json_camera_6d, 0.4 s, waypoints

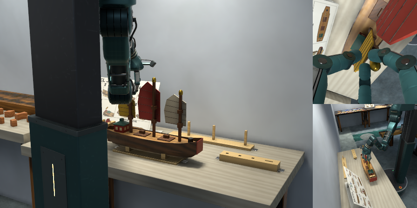R -106 -58 1782, -1 97 24, -49 21 -85, 13, tips 0 -14 152, 13 7 153, -13 8 152. Base. Camera 1377, 0 -97 -24
{"arm": {"position": [-0.106, -0.058, 1.782], "rotation": [0.870, 0.123, -0.477, -0.493, 0.206, -0.846], "gripper": 0.013, "thumb": [0.000, -0.014, 0.152], "index": [0.013, 0.007, 0.153], "middle": [-0.013, 0.008, 0.152]}, "base": [0.000, 0.000, 0.000]}

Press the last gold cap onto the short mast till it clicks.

{"arm": {"position": [-0.101, -0.056, 1.772], "rotation": [0.866, 0.116, -0.487, -0.501, 0.205, -0.841], "gripper": 0.013, "thumb": [0.000, -0.015, 0.153], "index": [0.013, 0.007, 0.153], "middle": [-0.013, 0.007, 0.152]}, "base": [0.000, 0.000, 0.000]}
